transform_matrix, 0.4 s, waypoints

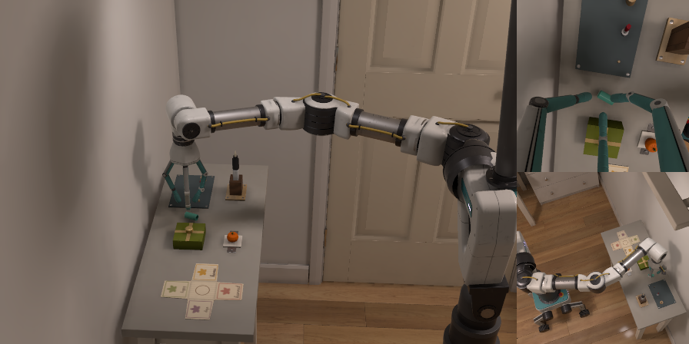R 775 -321 60, 0 0 -100, -93 37 0, 35, tips 0 -29 200, 19 11 199, -19 11 200. Base. Camera 502 1375 1301, 3 -83 -56, -100 -4 0
matrix: -0.370 -0.929 0.003 0.775 -0.929 0.370 0.003 -0.321 -0.004 -0.002 -1.000 0.060; gripper: 0.035; thumb: 0.000 -0.029 0.200; index: 0.019 0.011 0.199; middle: -0.019 0.011 0.200
base: 0.000 0.000 0.000

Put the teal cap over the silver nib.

matrix: -0.371 -0.929 0.003 0.774 -0.929 0.371 0.003 -0.322 -0.004 -0.002 -1.000 0.014; thumb: 0.000 -0.028 0.199; middle: -0.019 0.011 0.199
